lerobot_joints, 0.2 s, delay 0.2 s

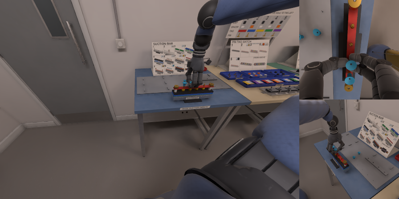R joints 1 129 2 125 -69 33 -26, 500 -538 93, -3 0 -100, -92 38 3, 0, tips 0 -13 158, 15 9 160, -15 9 160. Torso joints 458. Base. Camera 129 -47 428, 69 -36 -63, -47 -88 0
{"j1.pos": 0.6, "j2.pos": 128.8, "j3.pos": 2.4, "j4.pos": 125.4, "j5.pos": -68.8, "j6.pos": 33.2, "j7.pos": -25.8, "grip.pos": 0, "thumb_x.pos": 0.0, "thumb_y.pos": -13.0, "thumb_z.pos": 158.3, "index_x.pos": 15.2, "index_y.pos": 9.2, "index_z.pos": 159.6, "middle_x.pos": -15.2, "middle_y.pos": 9.2, "middle_z.pos": 159.6, "t1.pos": 458.2, "forward.pos": 0.0, "left.pos": 0.0, "turn_left.pos": 0.0}

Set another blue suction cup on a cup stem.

{"j1.pos": 0.6, "j2.pos": 128.8, "j3.pos": 2.4, "j4.pos": 125.4, "j5.pos": -68.7, "j6.pos": 33.1, "j7.pos": -25.8, "grip.pos": 9, "thumb_x.pos": 0.0, "thumb_y.pos": -21.6, "thumb_z.pos": 159.2, "index_x.pos": 15.2, "index_y.pos": 18.7, "index_z.pos": 160.6, "middle_x.pos": -15.2, "middle_y.pos": 18.7, "middle_z.pos": 160.6, "t1.pos": 458.2, "forward.pos": 0.0, "left.pos": 0.0, "turn_left.pos": 0.0}
